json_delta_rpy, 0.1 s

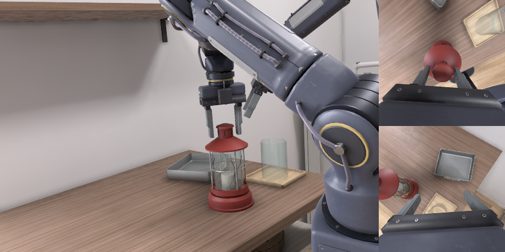R 542 -233 215, 40 28 -88, 57 -82 0, 110. L 477 -25 199, 0 0 -100, -65 -76 0, 61. Base. Camera -114 749 413, 66 -72 -19, -74 -66 -9

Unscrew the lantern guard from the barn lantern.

{"left": {"position": {"x": -0.2, "y": -0.1, "z": -0.4}, "grip": 0.19}}
